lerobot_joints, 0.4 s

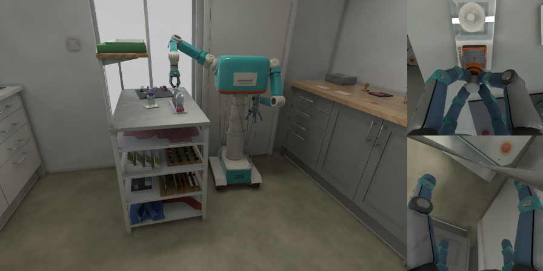R joints -34 7 -26 122 -6 -87 28, 130 -214 580, -1 0 -100, 98 -21 -1, 126, tips 0 -73 123, 72 0 123, 0 72 123, -72 0 123. L joints 128 86 72 118 68 70 -41, -159 563 978, 0 0 -100, -77 63 0, 18, tips 0 14 121, 18 0 123, 0 -18 122, -13 0 122. Torso joints 390. Base. Camera -1876 575 1356, 90 -13 -42, -13 -99 2
{"right_j1.pos": -33.7, "right_j2.pos": 7.1, "right_j3.pos": -25.8, "right_j4.pos": 121.5, "right_j5.pos": -6.2, "right_j6.pos": -86.5, "right_j7.pos": 28.3, "right_grip.pos": 100, "right_thumb_x.pos": 0.0, "right_thumb_y.pos": -72.6, "right_thumb_z.pos": 123.2, "right_index_x.pos": 72.4, "right_index_y.pos": 0.0, "right_index_z.pos": 123.3, "right_middle_x.pos": 0.0, "right_middle_y.pos": 72.4, "right_middle_z.pos": 123.3, "right_ring_x.pos": -72.4, "right_ring_y.pos": 0.0, "right_ring_z.pos": 123.3, "left_j1.pos": 127.8, "left_j2.pos": 86.4, "left_j3.pos": 71.5, "left_j4.pos": 117.9, "left_j5.pos": 68.2, "left_j6.pos": 70.1, "left_j7.pos": -41.0, "left_grip.pos": 14, "left_thumb_x.pos": 0.0, "left_thumb_y.pos": 13.8, "left_thumb_z.pos": 120.9, "left_index_x.pos": 17.9, "left_index_y.pos": 0.0, "left_index_z.pos": 122.7, "left_middle_x.pos": 0.0, "left_middle_y.pos": -17.8, "left_middle_z.pos": 122.4, "left_ring_x.pos": -13.4, "left_ring_y.pos": 0.0, "left_ring_z.pos": 121.5, "t1.pos": 390.5, "forward.pos": 0.0, "left.pos": 0.0, "turn_left.pos": 0.0}

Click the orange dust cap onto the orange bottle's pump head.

{"right_j1.pos": -33.7, "right_j2.pos": 7.1, "right_j3.pos": -25.8, "right_j4.pos": 121.5, "right_j5.pos": -6.1, "right_j6.pos": -86.5, "right_j7.pos": 28.3, "right_grip.pos": 100, "right_thumb_x.pos": 0.0, "right_thumb_y.pos": -72.5, "right_thumb_z.pos": 123.2, "right_index_x.pos": 72.3, "right_index_y.pos": 0.0, "right_index_z.pos": 123.3, "right_middle_x.pos": 0.0, "right_middle_y.pos": 72.3, "right_middle_z.pos": 123.3, "right_ring_x.pos": -72.3, "right_ring_y.pos": 0.0, "right_ring_z.pos": 123.3, "left_j1.pos": 127.5, "left_j2.pos": 85.8, "left_j3.pos": 70.7, "left_j4.pos": 117.9, "left_j5.pos": 67.6, "left_j6.pos": 71.1, "left_j7.pos": -40.8, "left_grip.pos": 27, "left_thumb_x.pos": 0.0, "left_thumb_y.pos": 23.4, "left_thumb_z.pos": 122.2, "left_index_x.pos": 24.0, "left_index_y.pos": 0.0, "left_index_z.pos": 123.5, "left_middle_x.pos": 0.0, "left_middle_y.pos": -24.1, "left_middle_z.pos": 123.3, "left_ring_x.pos": -24.7, "left_ring_y.pos": 0.0, "left_ring_z.pos": 122.4, "t1.pos": 390.6, "forward.pos": 0.0, "left.pos": 0.0, "turn_left.pos": 0.0}
